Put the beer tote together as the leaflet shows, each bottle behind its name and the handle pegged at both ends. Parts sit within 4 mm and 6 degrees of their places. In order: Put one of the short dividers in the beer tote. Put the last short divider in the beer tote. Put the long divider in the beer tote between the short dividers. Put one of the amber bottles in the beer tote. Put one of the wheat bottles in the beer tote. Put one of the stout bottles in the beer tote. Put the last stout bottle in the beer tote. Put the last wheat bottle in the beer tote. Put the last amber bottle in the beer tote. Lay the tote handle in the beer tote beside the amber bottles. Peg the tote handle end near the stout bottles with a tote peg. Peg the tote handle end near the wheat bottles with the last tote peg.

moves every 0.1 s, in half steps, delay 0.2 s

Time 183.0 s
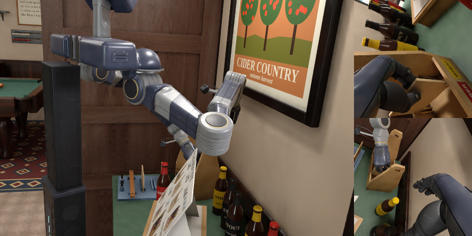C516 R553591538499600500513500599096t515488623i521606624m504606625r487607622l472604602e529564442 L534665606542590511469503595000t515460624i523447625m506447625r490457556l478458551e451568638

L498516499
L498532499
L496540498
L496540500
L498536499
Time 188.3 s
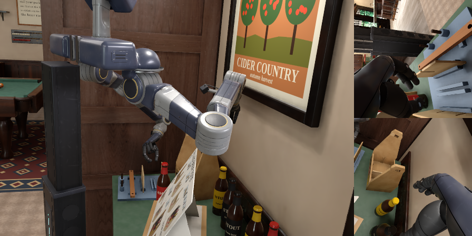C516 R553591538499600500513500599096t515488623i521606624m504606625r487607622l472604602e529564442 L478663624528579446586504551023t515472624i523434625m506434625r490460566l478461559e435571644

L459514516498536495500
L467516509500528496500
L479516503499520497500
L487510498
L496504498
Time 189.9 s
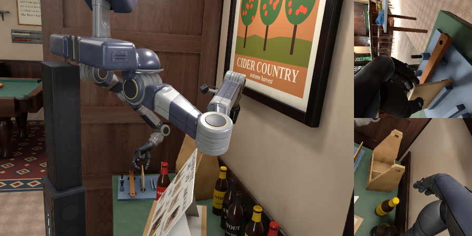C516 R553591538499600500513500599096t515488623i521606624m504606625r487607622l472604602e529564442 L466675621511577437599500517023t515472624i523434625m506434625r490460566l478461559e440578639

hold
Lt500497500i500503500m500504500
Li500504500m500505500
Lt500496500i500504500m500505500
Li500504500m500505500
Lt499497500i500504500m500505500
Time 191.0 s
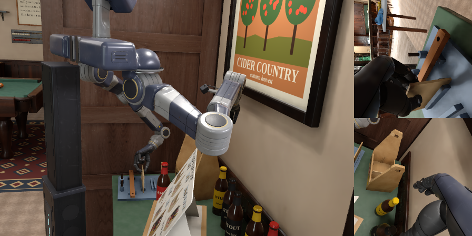C516 R553591538499600500513500599096t515488623i521606624m504606625r487607622l472604602e529564442 L466677620511577437599500517008t515466624i523442625m506444625r490460566l478461559e441580638

Lt501491497i499503499m500504498
Lt503474489i498510495m499511493r500500497l501500498
Lt506461478i496517490m498518487
Lt506459475i495520489m498521486r500500497l501500497
Lt506459475r500500497
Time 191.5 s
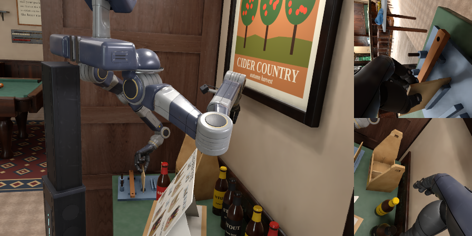C516 R553591538499600500513500599096t515488623i521606624m504606625r487607622l472604602e529564442 L466677620511577437599500517000t515463624i523447625m506448626r490460566l478461559e441580638

Lt506460476i496520490r500500497l500500498
Lm498522486r500500497l500500498
L498498499r500500497l500499498
hold
L498494499r500499497l500499498
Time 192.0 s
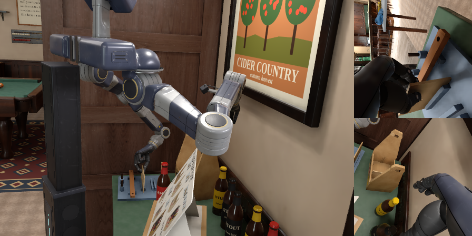C516 R553591538499600500513500599096t515488623i521606624m504606625r487607622l472604602e529564442 L466677620511577437599500517000t515461624i523448625m506448625r490460561l479460555e441580638

L498474499
L498450499
L503436499500492500500r500499499l500499498
L509436500500484500500
L513440500500476500500
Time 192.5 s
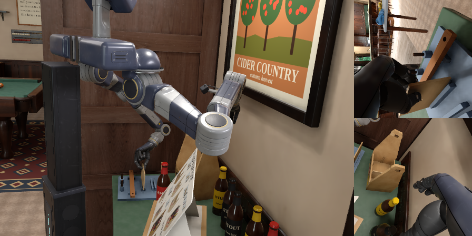C516 R553591538499600500513500599096t515488623i521606624m504606625r487607622l472604602e529564442 L466672620511577437599500517000t515461624i523447625m506448625r490459557l478459552e438575641

L519446498498468499500i496521489r499499499
L523454498498464499500
L523462498500464500500
L523466498500464500500
L524470496498464499500
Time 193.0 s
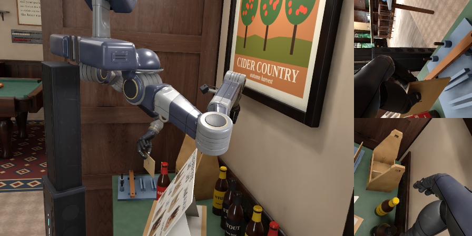C516 R553591538499600500513500599096t515488623i521606624m504606625r487607622l472604602e529564442 L472657620526577442591500541000t515461624i523447625m506448625r490458556l478458551e429566648

L526476497498464499500
L526480497498466499500
L529484496500466500500
L529488496501464498500
L529492496501464498500
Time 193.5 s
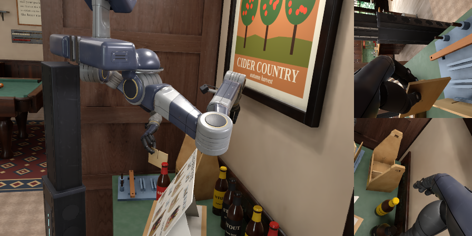C516 R553591538499600500513500599096t515488623i521606624m504606625r487607622l472604602e529564442 L480649620544577454573500569000t515461624i523447625m506448625r490458556l478458551e419563650

L531496495498464499500
L531498495498464499500
L531500495501464498500
L531502495501466498500
L530502492500466500500
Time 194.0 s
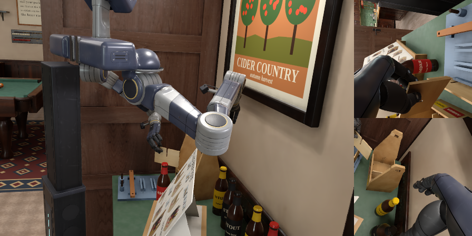C516 R553591538499600500513500599096t515488623i521606624m504606625r487607622l472604602e529564442 L489648620557577471545500589000t515461624i523447625m506448625r490458556l478458551e413564650

L531504491500464500500
L530506492501464498500
L530506492499464497500
L530504492498464499500
L529506490500466500500t505460476r500499500
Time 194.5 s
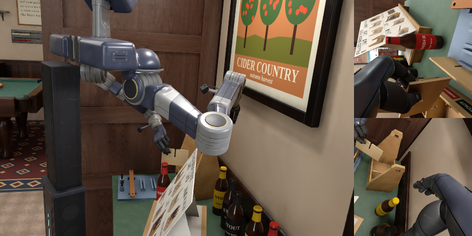C516 R553591538499600500513500599096t515488623i521606624m504606625r487607622l472604602e529564442 L499649619564577492513499599000t515461624i523447625m506448625r490458556l478458551e409567649

L529506490501466498500
L533508491501466498500
L532512493500468500500
L531516495500474500500
L527518500501484498500
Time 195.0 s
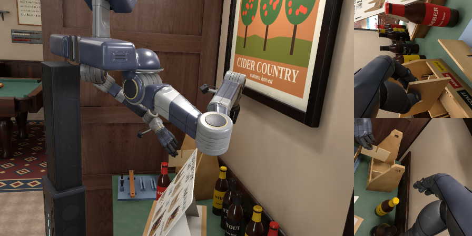C516 R553591538499600500513500599096t515488623i521606624m504606625r487607622l472604602e529564442 L508651618563577513479500598000t515461624i523447625m506448625r490457556l478458551e410569648

L513512500501492498500
hold
hold
hold
L498498499
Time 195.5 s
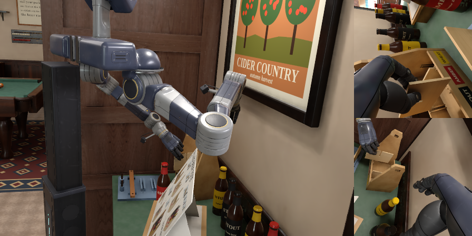C516 R553591538499600500513500599096t515488623i521606624m504606625r487607622l472604602e529564442 L514655618561576522466500594000t515461624i523447625m506448625r490457556l478458551e414571647

L509500504501502498500
L528502511503506495500
L541504516503510493500
L545506517503510493500
L536512513503508495500
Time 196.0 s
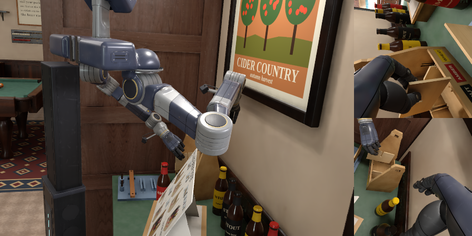C516 R553590538499600500513500599096t515488623i521606624m504606625r487607622l472604602e529564442 L517655619562575522468500595000t515461624i523447625m506448625r490457556l478458551e416573647

L519522507503504495500
L506524501502502496500t504461477i496520490
L498520499
L496514500
L495510497
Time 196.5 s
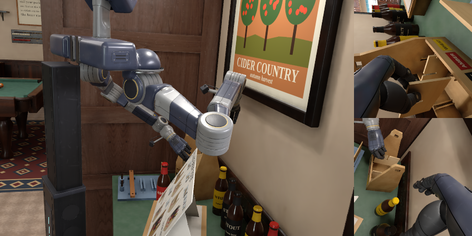C516 R553591538499600500513500599096t515488623i521606624m504606625r487607622l472604602e529564442 L526660622567572519474499596000t515461624i523447625m506448625r490457556l478458551e421581642

L496508498501500503500
L500510500499500506500
L504510502497500507500
L505512503497500507500
L504508502497500505500
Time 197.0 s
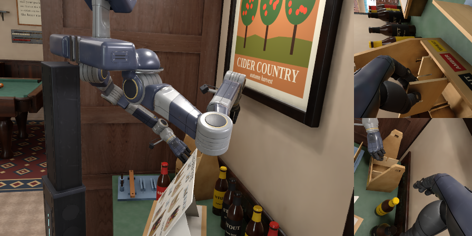C516 R553591538499600500513500599096t515488623i521606624m504606625r487607622l472604602e529564442 L525663622566573519474498597000t515461624i523447625m506448625r490457556l478458551e423582641

hold
L498500499
hold
hold
hold
hold
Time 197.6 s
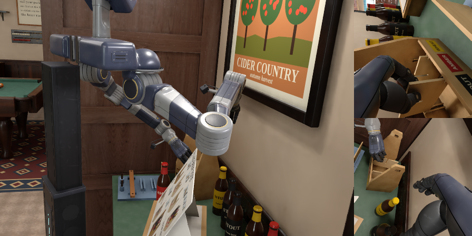C516 R553591538499600500513500599096t515488623i521606624m504606625r487607622l472604602e529564442 L526666622563576517474499597000t515461624i523447625m506448625r490457556l478458551e426582641

L496500498
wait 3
L498516499
L498534499499500502500
L496540498
L498538499
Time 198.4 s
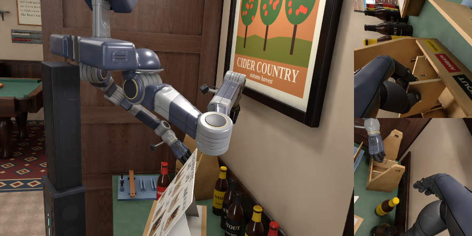C516 R553591538499600500513500599096t515488623i521606624m504606625r487607622l472604602e529564442 L526668622562576517474500597000t515461624i523447625m506448625r490457556l478458551e426584640

L498536499
L498530499
L496518498
hold
hold
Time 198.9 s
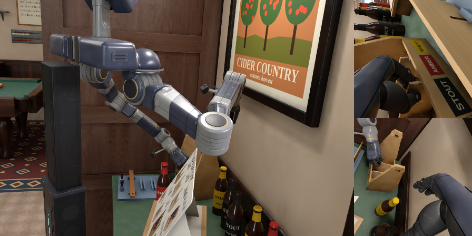C516 R553591538499600500513500599096t515488623i521606624m504606625r487607622l472604602e529564442 L526678622562577517474500597000t515461624i523447625m506448625r490457556l478458551e429591635

hold
Lt502469485i497515493m499517490
Lt500489496i499505498m500506497
Lt500501500i500499500m500499500
Lt500502500i500498500m500498500
Lt500502500i500497500m500497500
Lt500503500i500496500m500496500
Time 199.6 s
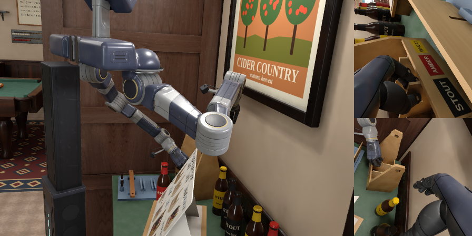C516 R553591538499600500513500599096t515488623i521606624m504606625r487607622l472604602e529564442 L526678622562576517474500597002t514463624i523446625m506447625r490457556l478458551e429591634

Lt501505500i500494500m500492500r500502503l500502504
Lt501503500m500494500r500501503l500501503
Lr500502506l501502506
Ll501501503
Ll500500502
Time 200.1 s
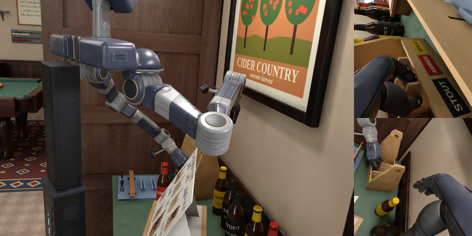C516 R553591538499600500513500599096t515488623i521606624m504606625r487607622l472604602e529564442 L526679622562577517474500597014t515468624i524439625m506439625r490458559l478460554e429591634

Lr500500502l500500502
Lr500500502
Lr500500502
Lr500500502l501500502
hold
hold
L500498500
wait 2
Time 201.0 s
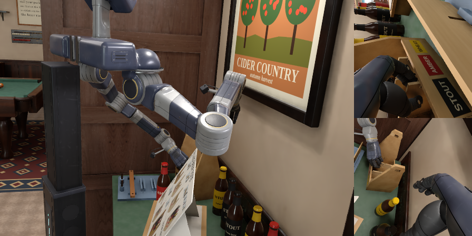C516 R553591538499600500513500599096t515488623i521606624m504606625r487607622l472604602e529564442 L526678622562577517474500597014t515468624i524439625m506439625r490459566l479461559e429591634

hold
L497470501t500504500i500495500m500495500
L498444499
L496436500
L494442499498496499500
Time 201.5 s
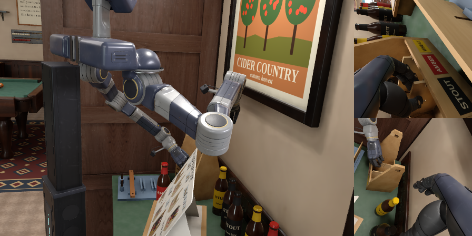C516 R553591538499600500513500599096t515488623i521606624m504606625r487607622l472604602e529564442 L527674622562576517474499597018t515470624i524437625m506436625r490459566l479461559e429590635

L487458496495490502500
L478476491491482505500
L471486491488474507500
L466492488487470509500
L465494490486468511500
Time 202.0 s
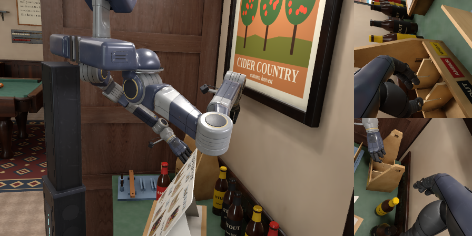C516 R553591538499600500513500599096t515488623i521606624m504606625r487607622l472604602e529564442 L523663621558579520464503593023t515472624i524434625m506434625r490459566l479461559e423580643

L469496492484466510500
L473496491485466508500
L475496492485468508500
L478496494485468508500
L480498495484468510500
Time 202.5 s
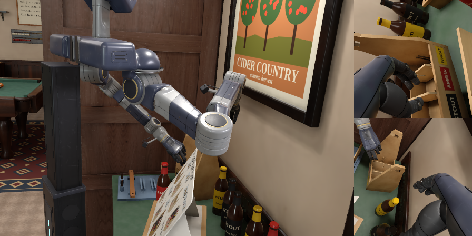C516 R553591538499600500513500599096t515488623i521606624m504606625r487607622l472604602e529564442 L514662619543587524436511576023t515472624i524434625m506434625r490459566l479461559e418574646

L481498498486468511500
L482498496487468509500
L480498495485468508500
L478498494484468510500
L478500496486466511500e513482504
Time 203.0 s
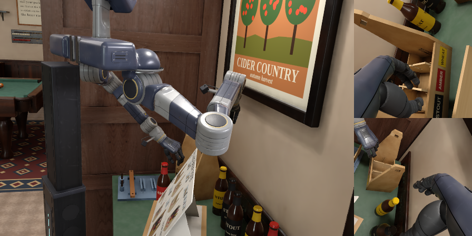C516 R553591538499600500513500599096t515488623i521606624m504606625r487607622l472604602e529564442 L509662617528593522415513551023t515472624i524434625m506434625r490459566l479461559e419569648

L478500496487466509500e512486503
L476498495485468508500e505490503
L476496495484468510500e501492503
L477496498486468511500e502494501
L478496496487468509500e502494501
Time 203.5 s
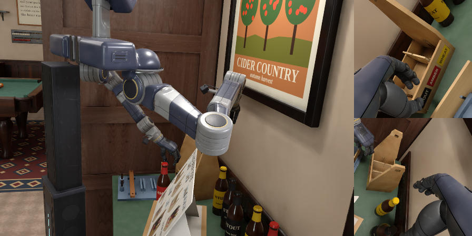C516 R553591538499600500513500599096t515488623i521606624m504606625r487607622l472604602e529564442 L502662616513598514403510520023t515472624i524434625m506434625r490459566l479461559e420566649

L478496496485468508500
L479500497487468509500
L484508497489476508500
L487512498493484505500
L491508500496490503500
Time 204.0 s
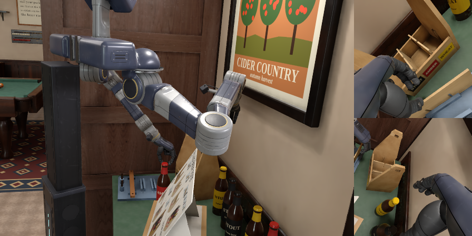C516 R553591538499600500513500599096t515488623i521606624m504606625r487607622l472604602e529564442 L496662615502600503401502489023t515472624i524434625m506434625r490459566l479461559e419565649

hold
hold
hold
L498518499
L498536499
L498540499
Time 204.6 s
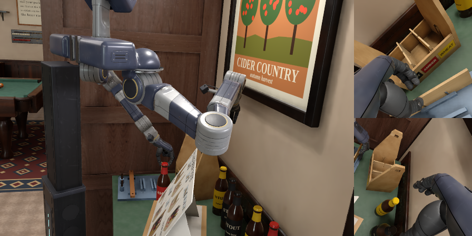C516 R553591538499600500513500599096t515488623i521606624m504606625r487607622l472604602e529564442 L495664615500600501401500483023t515472624i524434625m506434625r490459566l479461559e418567649

L497538501
L498536499
L498532499
L498518499
L498504499498500499500
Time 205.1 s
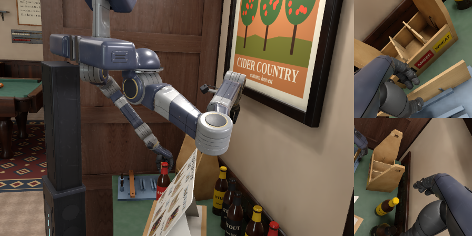C516 R553591538499600500513500599096t515488623i521606624m504606625r487607622l472604602e529564442 L495674615500600501401500483023t515472624i524434625m506434625r490459566l479461559e417576645

hold
L497498501500500500500
Lt500497500i500504500m500504500
Lt500496500m500505500
Li500505500m500505500
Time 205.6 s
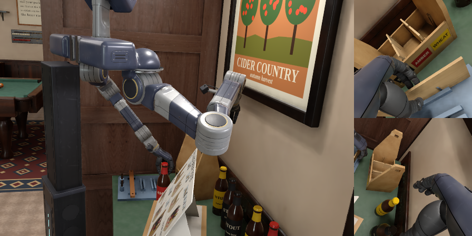C516 R553591538499600500513500599096t515488623i521606624m504606625r487607622l472604602e529564442 L495677615500600500401500483023t515472624i524434625m506434625r490459566l479461559e417578644

Lt500497500i500505500m500505500
Lt500497500i500505500m500505500
Li500505500m500505500
Lt500497500i500505500m500505500
Lt500497501i500505500m500505500
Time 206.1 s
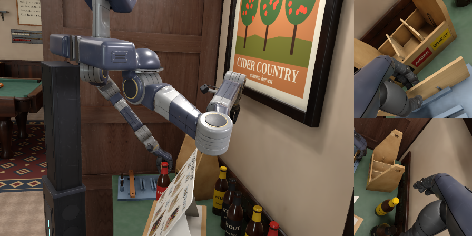C516 R553591538499600500513500599096t515488623i521606624m504606625r487607622l472604602e529564442 L495676615500600500401500483011t515467624i524441625m506441626r490459566l479461559e417578644

Lt500497501i500505500m500505500
Lt500496500i500504500
Lt501484494i498507497m500507496r500500499l500500499
Lt504468484i496514493m499514491r500500497l500500497
Lt506457473i494520488m498520486
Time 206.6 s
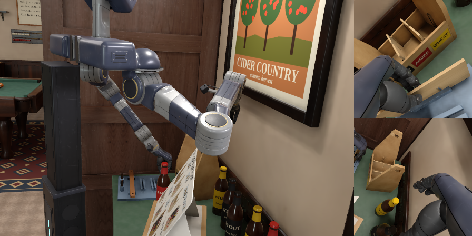C516 R553591538499600500513500599096t515488623i521606624m504606625r487607622l472604602e529564442 L495676615500600500401500483002t515465625i524447626m506447626r490459566l479461559e417578644

Lt506459475r500500497l501500497
Lt506459475i494522488m499521486r500500497l501499498
Li494522489l501499498
Lr500500497l500500498
L498494499e511490505
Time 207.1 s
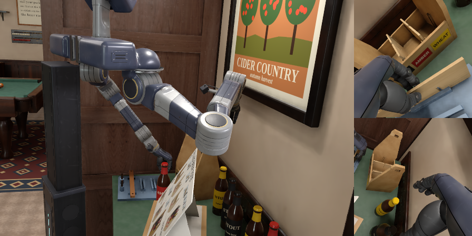C516 R553591538499600500513500599096t515488623i521606624m504606625r487607622l472604602e529564442 L495677615500600500401500483000t515461624i524448625m506448625r490459562l479460556e417578644

L498472499r500499497l500500498
L501446498
L510432489500506500500
L522426477500512500500r500499498l500499499
L536418466500516500500e566418514
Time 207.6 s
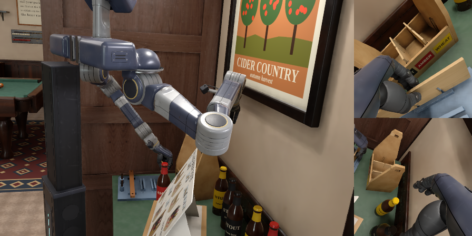C516 R553591538499600500513500599096t515488623i521606624m504606625r487607622l472604602e529564442 L496671615500600500401500483000t515461624i523448625m506448625r490459558l479460553e418573647

L546416460500520500500
L554422466500524500500
L560432478499526502500
L573446506499528502500
L578458527500528500500
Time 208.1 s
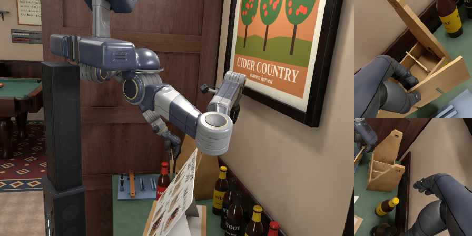C516 R553591538499600500513500599096t515488623i521606624m504606625r487607622l472604602e529564442 L506649607500600500400500500000t515461624i523448626m506448625r490458556l478459552e434551649

L560474527499518497500
L532490517499508497500
L512500512500504500500
L510500511501504498500
L514500509499504497500
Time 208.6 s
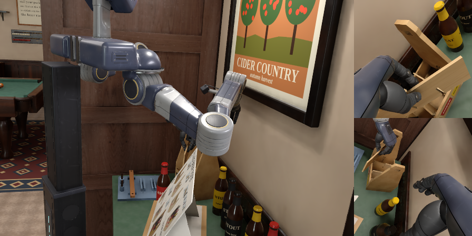C516 R553591538499600500513500599096t515488623i521606624m504606625r487607622l472604602e529564442 L523640610500600500402500519000t515461624i523448626m506448625r490458556l478459552e453530639

L512502508501504498500
L506502505
hold
hold
hold
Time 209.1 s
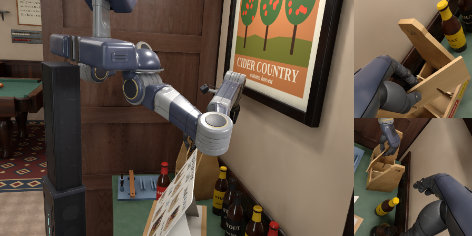C516 R553591538499600500513500599096t515488623i521606624m504606625r487607622l472604602e529564442 L527641613501600500403501523000t515461624i523448626m506448625r490458556l478459552e457528637

hold
L511512505498502499500e512514494
L526524510496502498500e518534495
L531532513497502496500e514544498
L535534515498502495500e515550496
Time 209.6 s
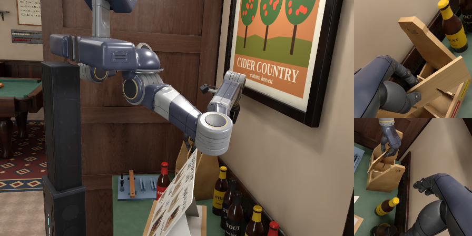C516 R552590538499600500513500599096t515488623i521606624m504606625r487607622l472604602e529564442 L529643613501600499403501524000t515461624i523448626m506448625r490458556l478459552e458530636

L531530513497502496500e517546493
L523522511497500496500e512538494
L514514507497490496500
L505506503499480497500
L500500500501472498500
